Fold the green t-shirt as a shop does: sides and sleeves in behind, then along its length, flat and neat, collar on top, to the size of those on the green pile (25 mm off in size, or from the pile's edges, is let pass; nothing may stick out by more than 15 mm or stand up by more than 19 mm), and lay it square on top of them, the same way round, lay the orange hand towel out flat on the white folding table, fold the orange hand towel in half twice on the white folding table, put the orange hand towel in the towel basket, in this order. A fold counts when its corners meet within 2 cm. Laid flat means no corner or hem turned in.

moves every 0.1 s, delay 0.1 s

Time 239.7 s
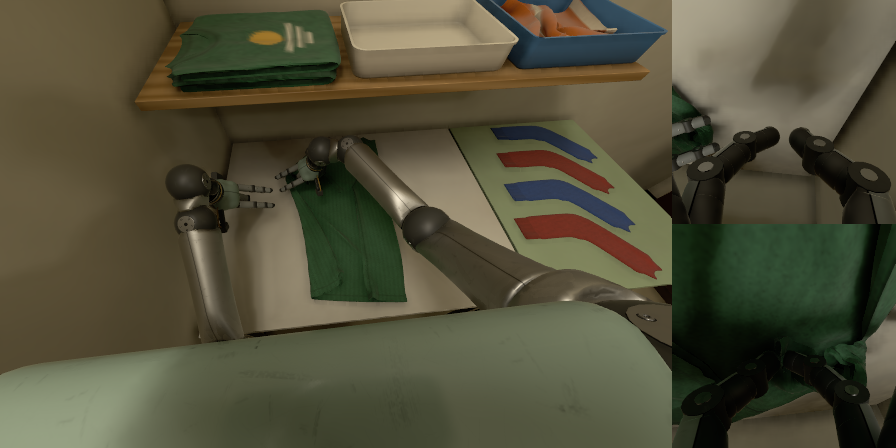C559 R473660396471587539409488459000t500488646i523599632m500506647r477601630e547605309 L426640354499588547401505489007t500513645i523399630m500489646r477401632e447633251 E494559

Ri500495504r500494505
R500501499i500495504m500454461r500495503
Ri500493504r500496503
Ri500496503
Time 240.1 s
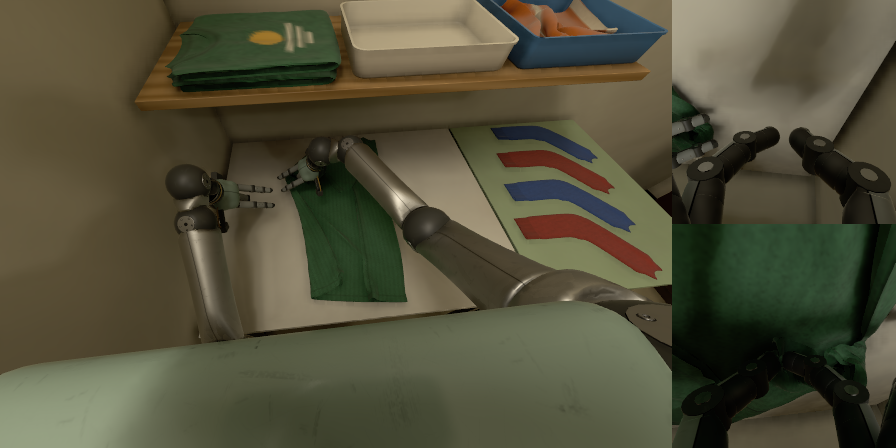C559 R473660395471587539409488459000t500489645i523592638m500505647r477590639e547605309 L426640354499588547401505489007t500513645i523399630m500489646r477401632e447633251 E494559

R501500499i500497502
Ri500496502
Ri500498501r500499500
R500501499i500499501r500499500
Ri500497501
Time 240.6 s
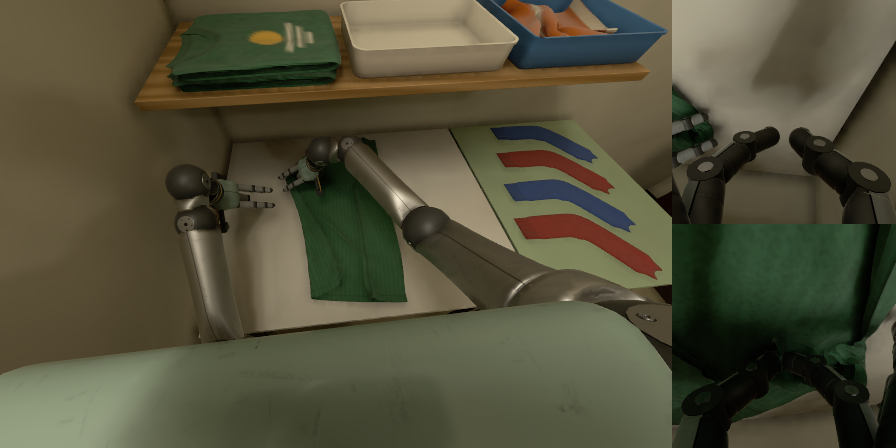C559 R473660395471587539409488459000t500489645i523585642m500505647r477589640e547605309 L426640354499588547401505489007t500513645i523399630m500489646r477401632e447633251 E494559

Ri500498501r500496502
R501500499i500499500r500494503
Ri500498501r500494503
Rr500495503
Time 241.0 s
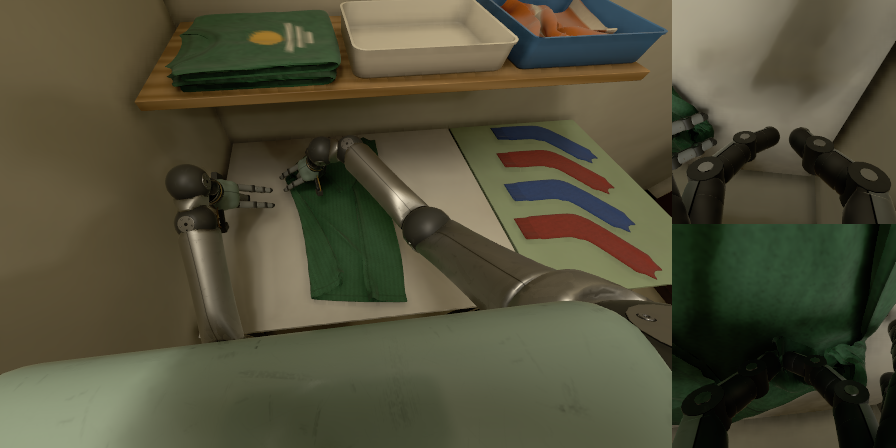C559 R473660395471587539409488459000t500489645i523583643m500505647r477582643e547605309 L426640354499588547401505489007t500513645i523399630m500489646r477401632e447633251 E494559

R500501499i500497502r500495502
Ri500497501
Ri500499500r500498501
Rr500499500
Ri500498501
Ri500497501
R501497499
R501492499501500500500
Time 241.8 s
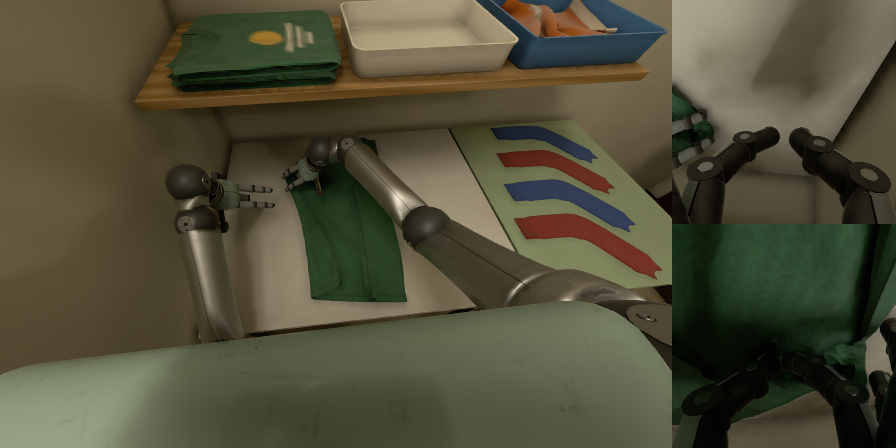C559 R473660395471587539409488459000t500489645i523578645m500505647r477577645e547605309 L426640354499588547401505489007t500513645i523399630m500489646r477401632e447633251 E494559

R501489499
R502487499502500501500
R502485500
R503486500502501501500
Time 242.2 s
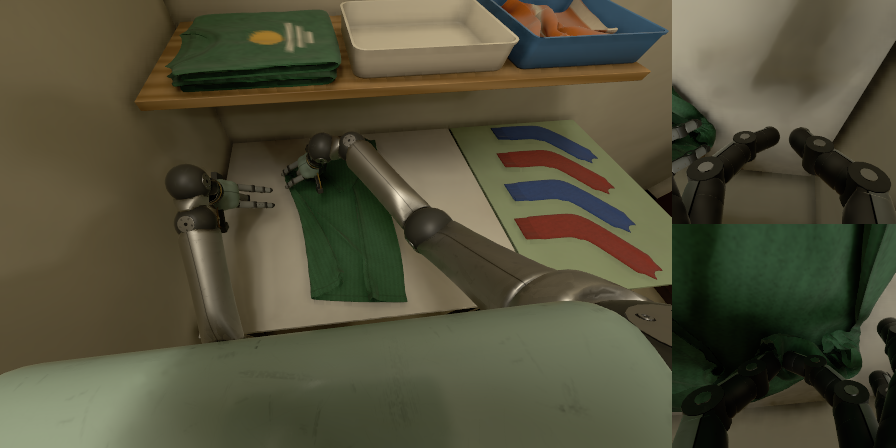C559 R474656395470586540410488459000t500489645i523577645m500505647r477578645e548606309 L426640354499588547401505489007t500513645i523399630m500489646r477401632e447633251 E494559

R503485502503501502500
R505487504503500502500
R506488507503500501500
R508489509503500501500
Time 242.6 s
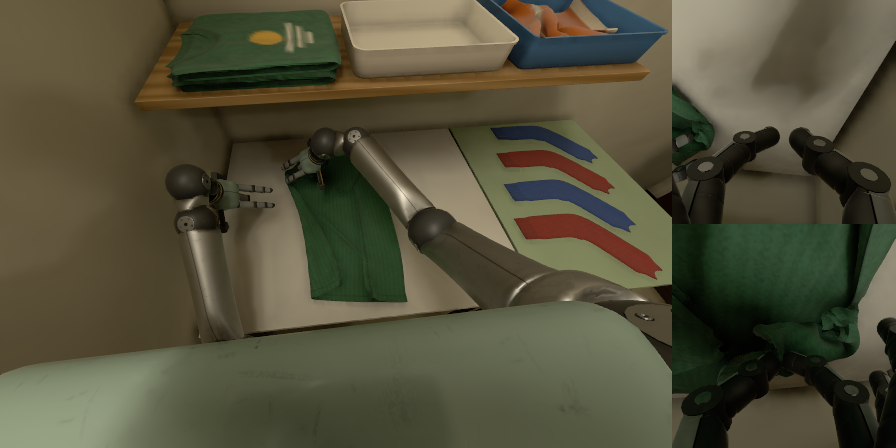C559 R475650397468584544410487459000t500489645i523577645m500505647r477578645e550606309 L426640354499588547401505489007t500513645i523399630m500489646r477401632e447633251 E494559

R508491509503500501500
R508492509503501501500
R505494507502501501500
R503497503
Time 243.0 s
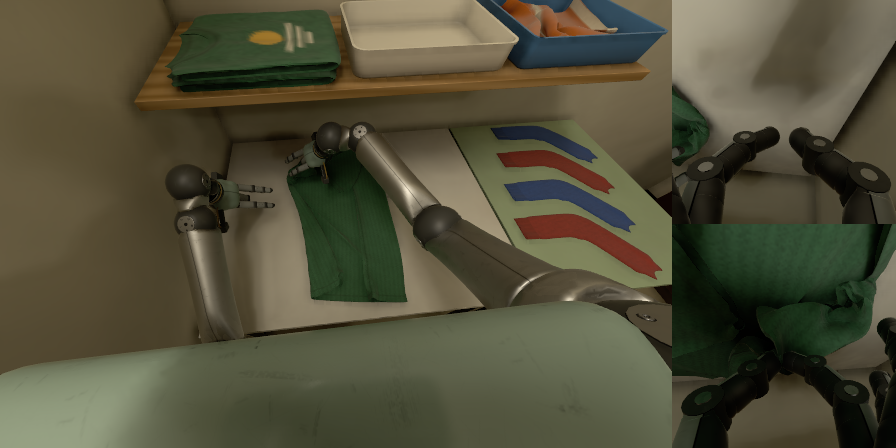C559 R478646402468582548409488460000t500489645i523577645m500505647r477578645e553605310 L426640354499588547401505489007t500513645i523399630m500489646r477401632e447633251 E494559

hold
hold
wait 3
B502500500
B511500500
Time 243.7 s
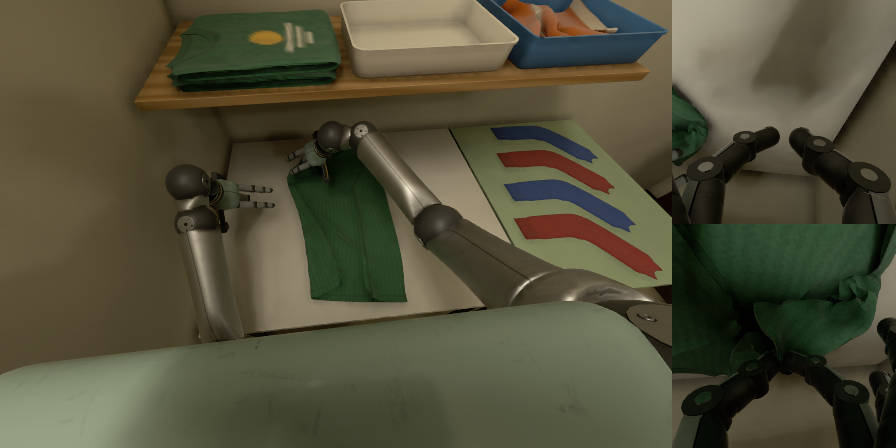C559 R478646402468582548409488460000t500489645i523577645m500505647r477578645e553605310 L426640354499588547401505489007t500513645i523399630m500489646r477401632e447633251 E494559

B523500500
B530500500
B528500500
B517500500
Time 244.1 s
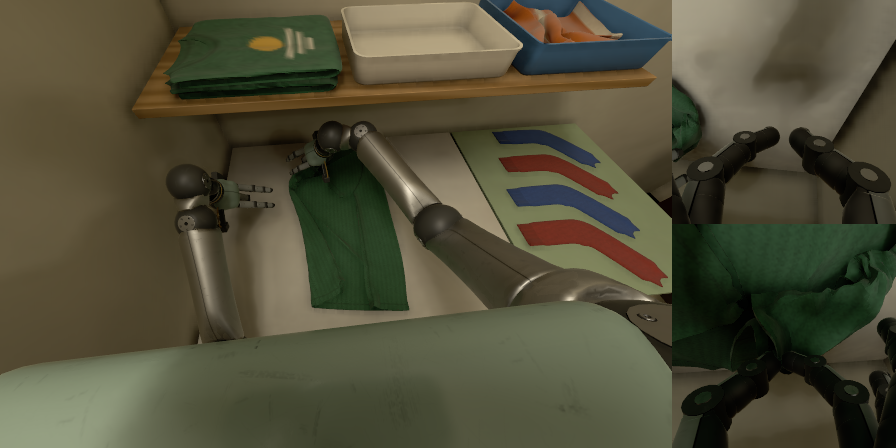C559 R479647402468582548409488460000t500489645i523577645m500505647r477578645e553605311 L426640354499588547401505489007t500513645i523399630m500489646r477401632e446633252 E494559

hold
hold
hold
hold
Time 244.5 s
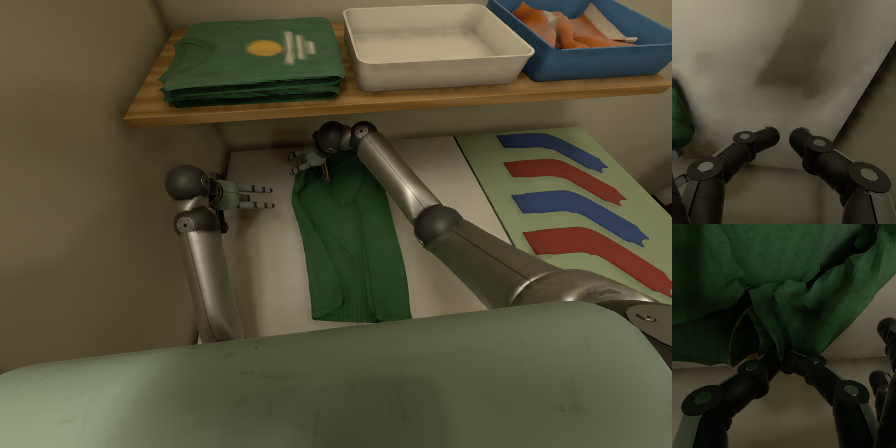C559 R478646401467581548409488460000t500489645i523577645m500505647r477578645e553605310 L426639353499588547401505489007t500513645i523399630m500489646r477401632e447633250 E494559

hold
hold
hold
hold
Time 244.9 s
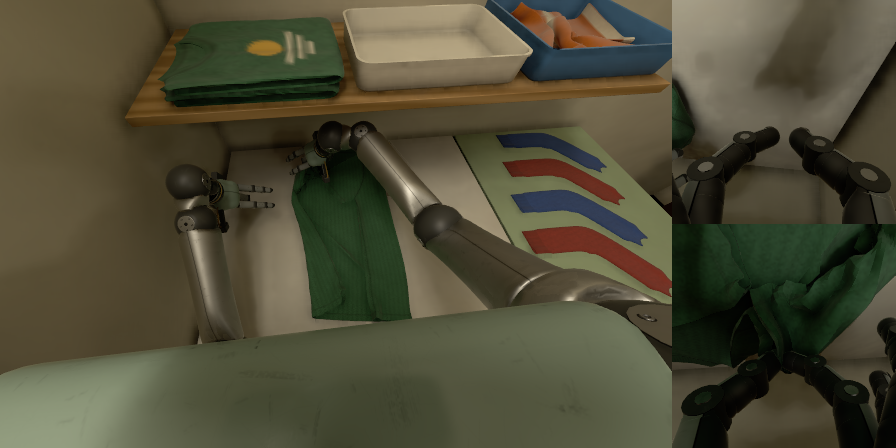C559 R478647402468582548409488460000t500489645i523577645m500505647r477578645e553605310 L426640354499588547401505489007t500513645i523399630m500489646r477401632e447633250 E494559

hold
hold
R497494503502500501500
R493489505504499502500
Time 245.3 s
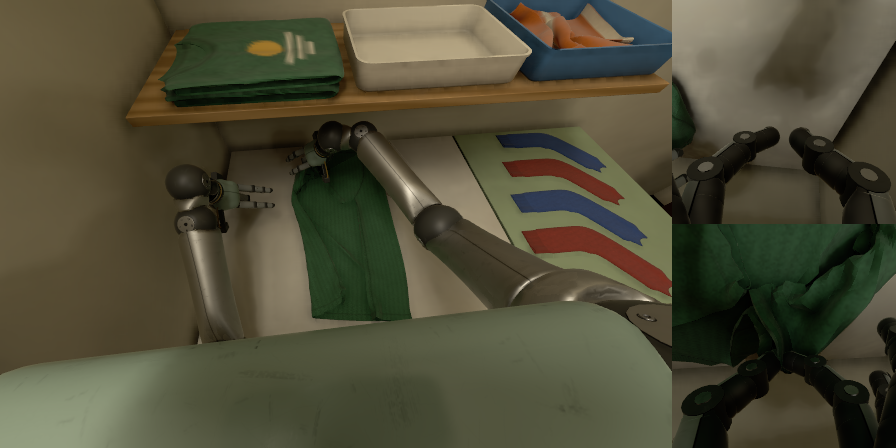C559 R478646402468581548409488460000t500489645i523577645m500505647r477578645e553605310 L426640354499588547401505489007t500513645i523399630m500489646r477401632e447633250 E494559

R492486506505499502500
R491486506506499503500
R490486507506499503500
R488486507506499503500
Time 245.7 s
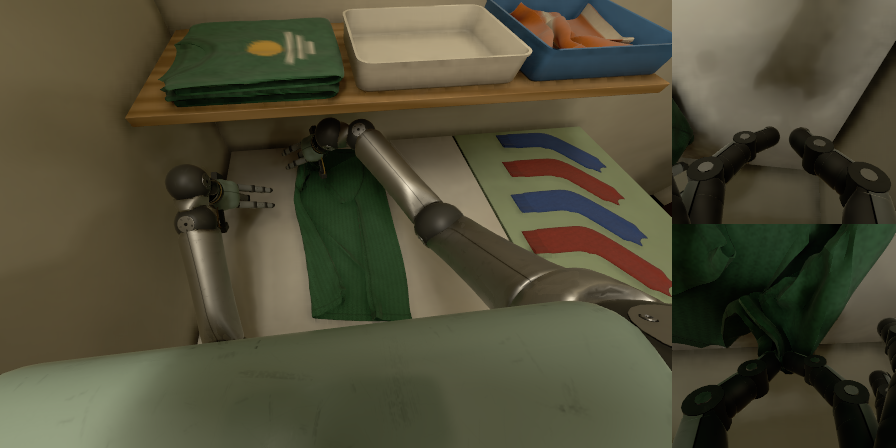C559 R475641405464577553410488458000t500489645i523577645m500505647r477578645e554604311 L426640354499588547401505489007t500513645i523399630m500489646r477401632e447633251 E494559

R487487506506499503500
R486488505507499503500
R485488505507499504500
R484489505507499504500
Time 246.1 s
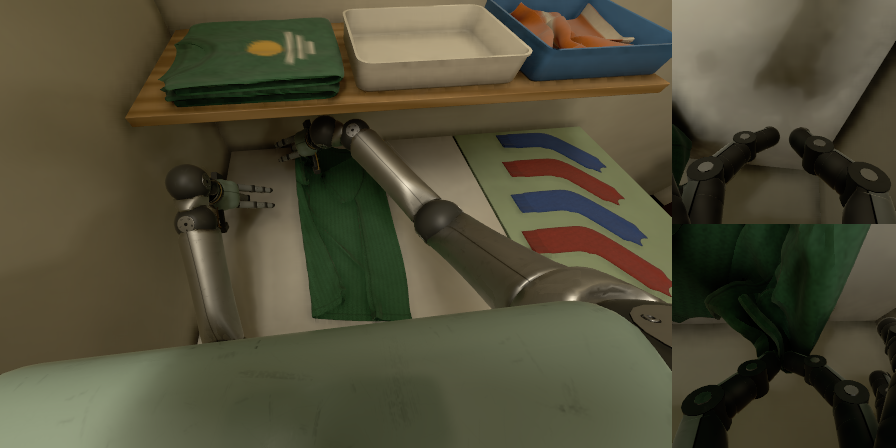C559 R469636408461570559411488455000t500489645i523577645m500505647r477578645e553603312 L426640354499588547401505489007t500513645i523399630m500489646r477401632e447633250 E494559

R484490505507498503500
R484491504506498503500
R483493503505498503500
R483494502504498502500
